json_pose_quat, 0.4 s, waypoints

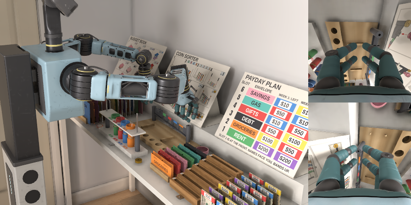R 595 -117 136, 26 4 -96, -96 -6 -26, 11, tips 19 -13 131, 19 14 131, -19 13 131, -19 -13 131. L 550 170 135, 7 -1 -100, 100 0 7, 11, tips 19 13 131, 19 -14 130, -19 -13 131, -19 13 130. Base. Camera -395 -1441 788, 49 80 -34, 85 -52 0
{"right": {"position": [0.595, -0.117, 0.136], "rotation": [0.105, -0.722, 0.678, -0.083], "gripper": 0.011, "thumb": [0.019, -0.013, 0.131], "index": [0.019, 0.014, 0.131], "middle": [-0.019, 0.013, 0.131], "ring": [-0.019, -0.013, 0.131]}, "left": {"position": [0.550, 0.170, 0.135], "rotation": [0.026, 0.705, 0.708, 0.021], "gripper": 0.011, "thumb": [0.019, 0.013, 0.131], "index": [0.019, -0.014, 0.130], "middle": [-0.019, -0.013, 0.131], "ring": [-0.019, 0.013, 0.130]}, "base": [0.000, 0.000, 0.000]}

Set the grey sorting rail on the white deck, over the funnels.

{"right": {"position": [0.610, -0.098, 0.111], "rotation": [0.118, -0.699, 0.694, -0.122], "ring": [-0.019, -0.014, 0.131]}, "left": {"position": [0.612, 0.203, 0.113], "rotation": [0.037, 0.705, 0.708, 0.035], "index": [0.019, -0.014, 0.131], "middle": [-0.019, -0.014, 0.131], "ring": [-0.019, 0.014, 0.131]}}
